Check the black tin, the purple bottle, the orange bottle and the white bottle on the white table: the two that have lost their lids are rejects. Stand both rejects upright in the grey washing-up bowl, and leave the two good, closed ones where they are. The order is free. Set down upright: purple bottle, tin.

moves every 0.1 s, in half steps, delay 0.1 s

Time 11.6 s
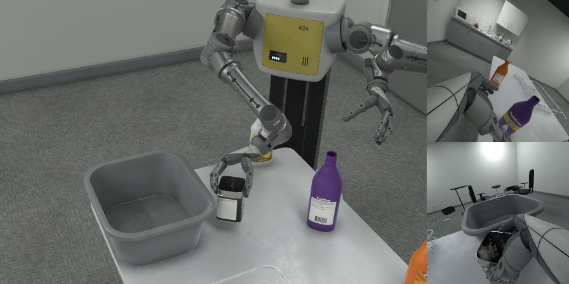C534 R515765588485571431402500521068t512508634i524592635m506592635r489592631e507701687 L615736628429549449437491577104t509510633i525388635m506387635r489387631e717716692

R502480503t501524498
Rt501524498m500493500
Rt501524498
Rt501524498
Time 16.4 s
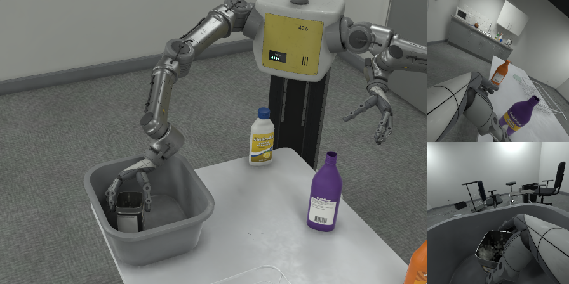C534 R442778583500572430400499500086t510499634i525601636m507602636r489602632e473714700 L615736628429549449437491577104t509510633i525388635m506387635r489387631e717716692

hold
R500482514t500498500i500504500m500503500r500503500
R499466527t499496500i500506500m500505500r500505500
R498444544
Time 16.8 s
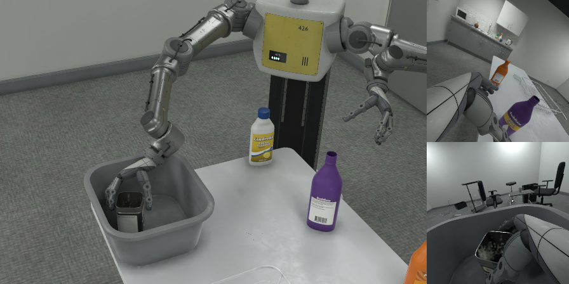C534 R441775585499572430400499500093t510496634i525606636m507606636r489606632e469710702 L615736628429549449437491577104t509510633i525388635m506387635r489387631e717716692

R501428555
R506420556500494500500
R519422550500490500500
R538434532501486497500e467460537
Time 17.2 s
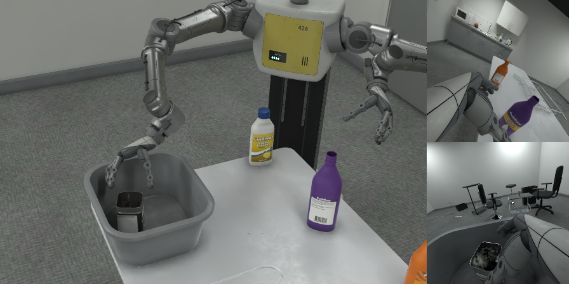C534 R443762594501571430400499498097t509495634i525608636m507608635r489608632e460699710 L615736628429549449437491577104t509510633i525388635m506387635r489387631e717716692

R559448513501482497500
R581464491499476498500
R596470479497472499500
R604474471497470499500
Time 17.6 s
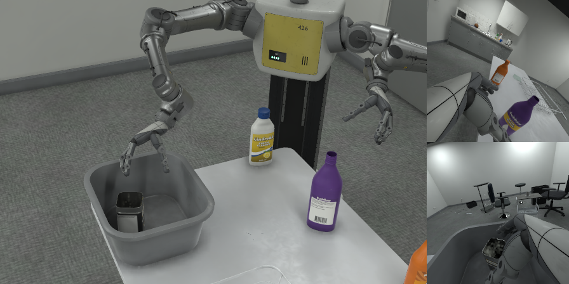C534 R456753595511571430401499484097t509495634i525608636m507608635r489608632e456692715 L615736628429549449437491577104t509510633i525388635m506387635r489387631e717716692

R606476472499470498500
R606478475499468498500
R605478478497466499500
R607480484496464498500
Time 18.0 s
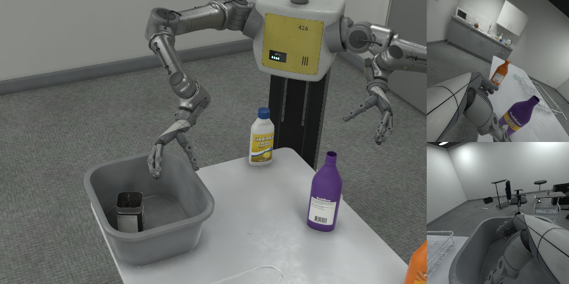C534 R479748589526570434407499463097t509495634i525608636m507608635r489608632e460691711 L615736628429549449437491577104t509510633i525388635m506387635r489387631e717716692

R609482487496464498500
R610484491498462497500
R608486495498462497500e524500482
R609488501498464497500e524504482
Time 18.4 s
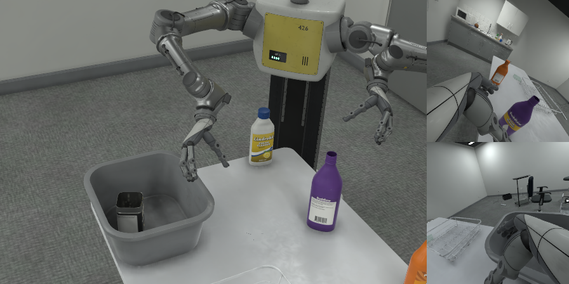C534 R505745586545569443421500438097t509495634i525608636m507608635r489608632e466690707 L615736628429549449437491577104t509510633i525388635m506387635r489387631e717716692

R608490507496464498500e524504482
R610492513498464497500e524510479
R609492516498466497500e524512482
R610494520498466497500
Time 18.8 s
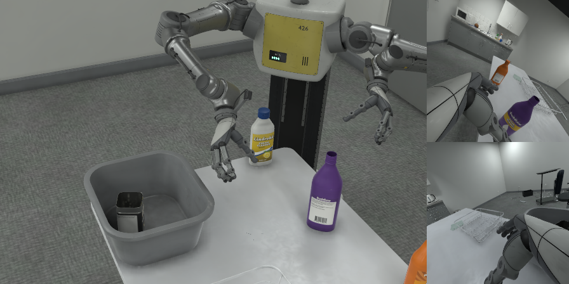C534 R528743588558567455439500421097t509495634i525608636m507608635r489608632e470691703 L615736628429549449437491577104t509510633i525388635m506387635r489387631e717716692

R609496526499468498500
R608498529499470498500
R607498530498472497500
R599498530499476496500
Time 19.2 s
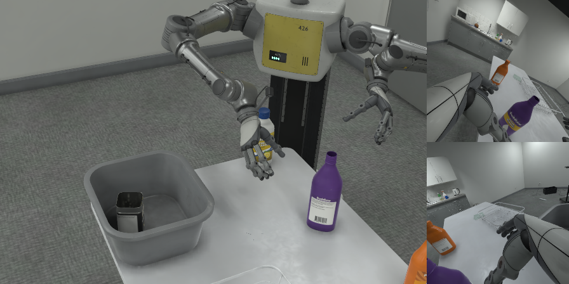C534 R551743593567566468457499410097t509495634i525608636m507608635r489608632e476693699 L615736628429549449437491577104t509510633i525388635m506387635r489387631e717716692

R587498526501480497500
R567498520499486498500
R546498515499490498500
R521498510
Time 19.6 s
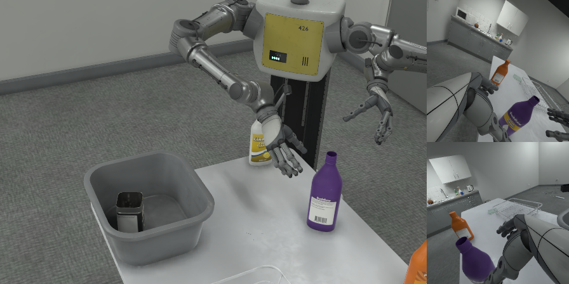C534 R565743596571566475466500406097t509495634i525608636m507608635r489608632e480694697 L615736628429549449437491577104t509510633i525388635m506387635r489387631e717716692

R506498506
hold
hold
R512510499
R526526495
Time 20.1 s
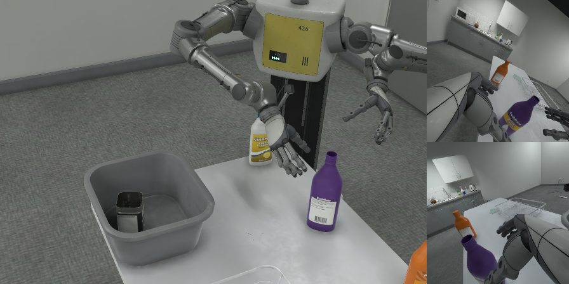C534 R568744597572565476468500405097t509495634i525608636m507608635r489608632e482695696 L615736628429549449437491577104t509510633i525388635m506387635r489387631e717716692

R544546490
R553558486500502500500
R559564484
R557560484498502501500t500501500m500499500r500499500
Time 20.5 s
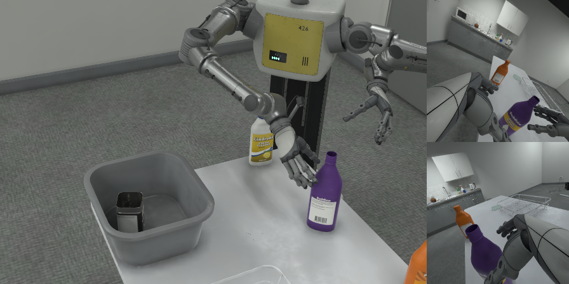C534 R577753594572566476468500405097t509495634i525608636m507608635r489608632e489700692 L615736628430549449437491577104t509510633i525388635m506387635r489387631e717716692

R546548486t501504500i499496500m500495500r500496500
R530534492t501504500
R513516498r500497500
R504504502t500502500i500501500
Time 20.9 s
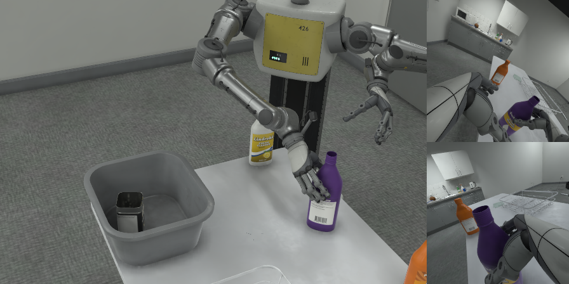C534 R585763591571566476467500405089t510499634i524604636m507603635r489604632e499707688 L615736628429549449437491577104t509510633i525388635m506387635r489387631e717716692

Rt500509501i500497500m500497500
Rt500502500i500499500m500498500r500498500
Rt501503500i500496500m500495500r500495500
Rt501504500i500494500m500493500r500492500
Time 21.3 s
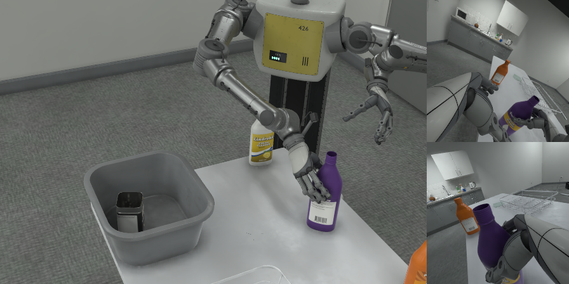C534 R585763590571566475467500406082t511503634i524602636m507600635r489601632e500708688 L615736628429549449437491577104t509510633i525388635m506387635r489387631e717716692

Rt501508500i500491500m500490500r500490500
Rt502509500i500491500m500490500r500489500
Rt501509500i500491500m500495500r500490500
Rt500498500i500496500m500499500r500497500
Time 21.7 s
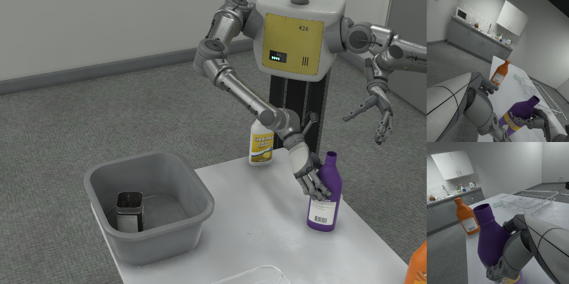C534 R585763590571566475467500406065t512509634i524590636m507591636r489589632e500708688 L615736628429549449437491577104t509510633i525388635m506387635r489387631e717716692

Rt500510499m500496499
Rt501524497i500493499m500493498r500497499
Rt502533495i499487499m499490498r500496499
Rt502531495
Rt502533494i499483498m500486498r500495500
Rt502533494
Rt502533494
Rt502534494
R499494506t502534494
R499484506t502534494
R498470504t502534494i499484498
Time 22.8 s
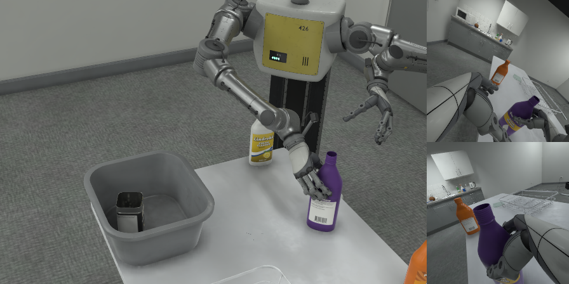C534 R585763590571566475467500406062t512511634i525589636m507590635r489589631e500707688 L615736628429549449437491577104t509510633i525388635m506387635r489387631e717716692

R501450504t502534494
R499438506t502534494
R498432508t502534494
R497434507t502534494
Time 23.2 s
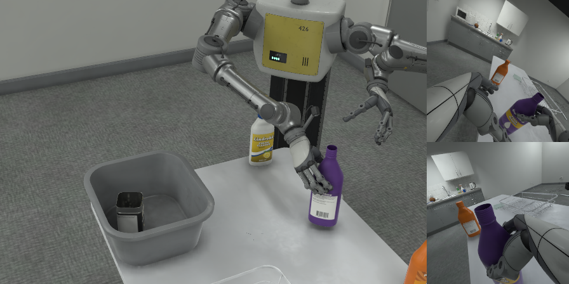C534 R585756590571566475467500406062t512511634i524589636m507590635r489589631e499703688 L615736628429549449437491577104t509510633i525388635m506387635r489387631e717716692

R499448506t502534494
R498462504t502534494
R498478504t502534494
Rt502534494
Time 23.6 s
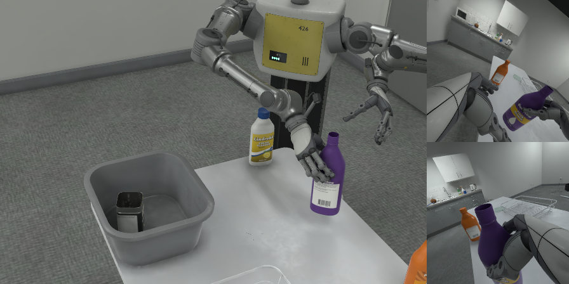C534 R585746590571566475467500406062t512511634i524589636m507590635r489589631e498698689 L615736628429549449437491577104t509510633i525388635m506387635r489387631e717716692

Rt502534494
Rt502534494
R494492506t502534494
R483484504t502534494
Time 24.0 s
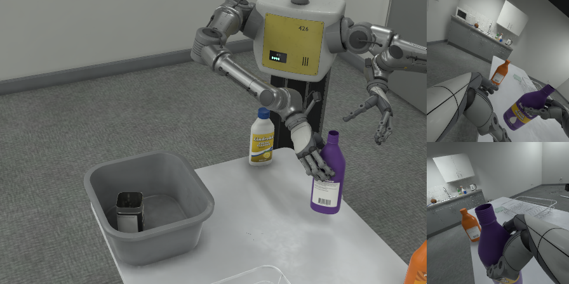C534 R585745590571566475467500406062t512511634i524589636m507590635r489589631e498698689 L615736628429549449437491577104t509510633i525388635m506387635r489387631e717716692

R465474502t501534494
R443462497t501534494
R425450495t501534494
R411440492500502500500t501534494
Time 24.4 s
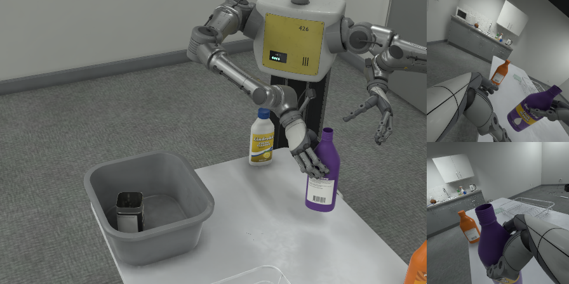C534 R577741589571566475467500406062t512511634i524589636m507590635r489589631e491696692 L615736628429549449437491577104t509510633i525388635m506387635r489387631e717716692

R403436493500504500500t501534494
R401434492500508500500t501534494
R402436494500510500500t501534494
R399440493500510500500t501534494
